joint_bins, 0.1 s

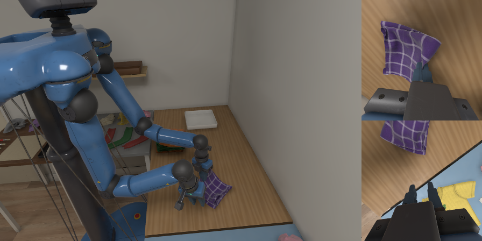R joints 18 -3 121 11 -105 -75, 442 -287 152, 27 11 -96, 85 -49 18, 28. L joints -35 26 69 1 -89 -105, 515 -89 65, 7 -7 -100, -64 76 -10, 3. Torso joints 705. Camera 320 -837 895, 10 84 -53, 99 -15 -5

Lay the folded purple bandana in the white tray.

128 128 128 128 128 128 77 128 128 133 129 125 129 0 128
